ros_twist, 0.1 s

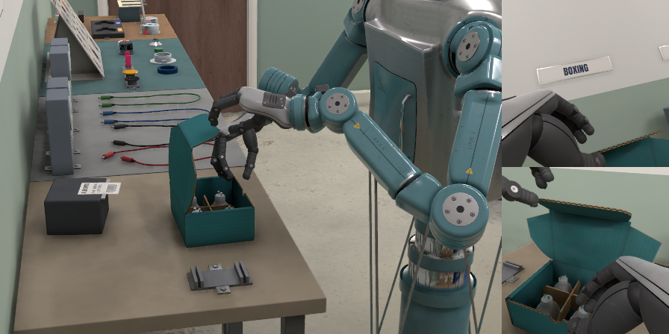R 470 -24 95, 10 57 -81, 100 -7 6, 20, tips 15 30 124, 21 64 125, 4 64 125. L 517 66 237, 52 -60 -61, -78 -4 -63, 27, tips 15 -26 125, 21 -69 126, 4 -67 126. Base. Camera 880 1497 724, -26 -90 -36, -96 28 0

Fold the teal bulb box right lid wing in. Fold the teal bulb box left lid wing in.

right_twist: {linear: {x: 0.104, y: -0.159, z: 0.058}, angular: {x: 0.51, y: 0.03, z: 0.00}}
right_gripper: {position: 0.022}
right_thumb: {thumb_x: 0.000, thumb_y: 0.000, thumb_z: 0.000}
right_index: {index_x: 0.000, index_y: 0.000, index_z: 0.000}
right_middle: {middle_x: 0.000, middle_y: 0.000, middle_z: 0.000}
left_twist: {linear: {x: 0.085, y: 0.119, z: -0.001}, angular: {x: -0.36, y: 0.47, z: -0.09}}
left_gripper: {position: 0.016}
left_thumb: {thumb_x: 0.010, thumb_y: -0.098, thumb_z: -0.020}
left_index: {index_x: 0.000, index_y: 0.063, index_z: -0.020}
left_middle: {middle_x: 0.000, middle_y: 0.034, middle_z: -0.020}
cmd_vel: {linear: {x: 0.000, y: 0.000}, angular: {z: 0.00}}
